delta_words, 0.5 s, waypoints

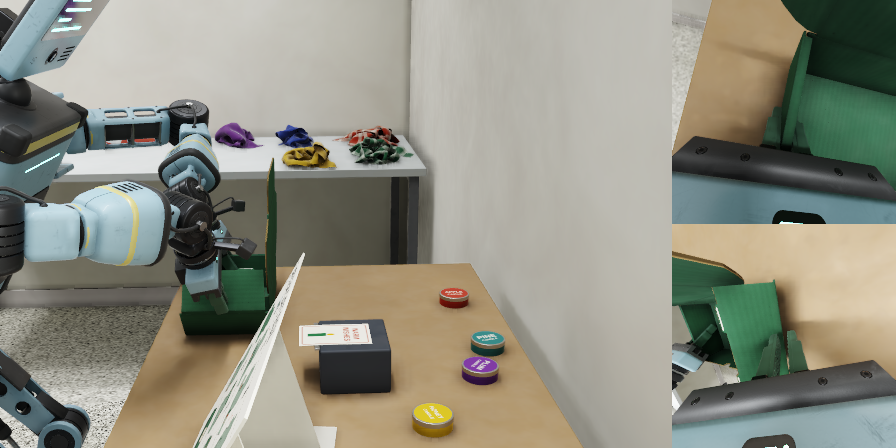R -205 493 1215, 17 87 46, 11 45 -89, 12. L -211 558 1513, 52 86 2, 3 0 -100, 9. Base. Camera 582, 0 28 96, 100 1 0

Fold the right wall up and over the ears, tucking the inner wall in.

R right 15 up 11 away 51 tipnear 14 cw 5 tipright 9 open 63 L right 2 down 10 near 1 cw 1 tipright 1 close 9 B500500500
